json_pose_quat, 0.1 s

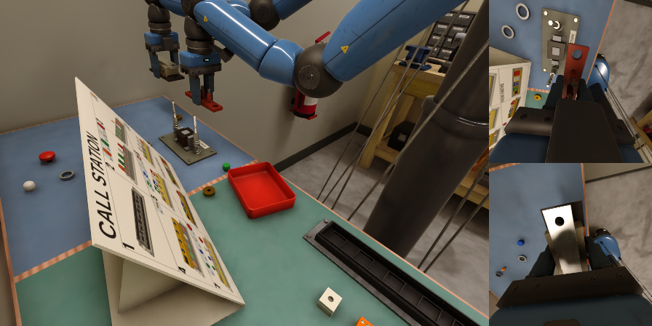R 678 -294 156, 0 0 -100, -74 -67 0, 58. L 522 -89 157, 0 0 -100, -74 -67 0, 30. Base. Camera 404 579 440, -1 -80 -60, -100 -2 5
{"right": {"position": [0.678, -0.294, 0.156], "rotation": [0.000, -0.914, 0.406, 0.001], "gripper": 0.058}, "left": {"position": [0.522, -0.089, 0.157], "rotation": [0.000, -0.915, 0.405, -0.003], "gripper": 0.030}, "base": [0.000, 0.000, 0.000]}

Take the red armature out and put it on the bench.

{"right": {"position": [0.677, -0.293, 0.159], "rotation": [0.000, -0.914, 0.405, 0.000], "gripper": 0.048}, "left": {"position": [0.482, -0.094, 0.141], "rotation": [0.000, -0.914, 0.405, 0.000], "gripper": 0.000}}
